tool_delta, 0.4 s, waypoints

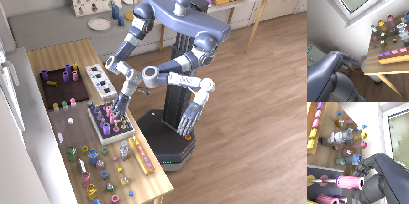R -120 1256 1033, -46 88 4, -9 0 -100, 24, tips 14 27 124, 24 66 125, 6 67 125, -10 43 56, -22 42 51. L 240 1201 933, -11 98 -17, 55 20 81, 96, tips 15 12 123, 21 -106 124, 4 -106 125, -13 -107 122, -28 -104 102. Base. Camera 1442, 5 74 67, 100 -7 0

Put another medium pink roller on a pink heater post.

R506502508499499499485t501513497i499493498m500493497r500500500l501500501 L501500500500500500500 B500500500
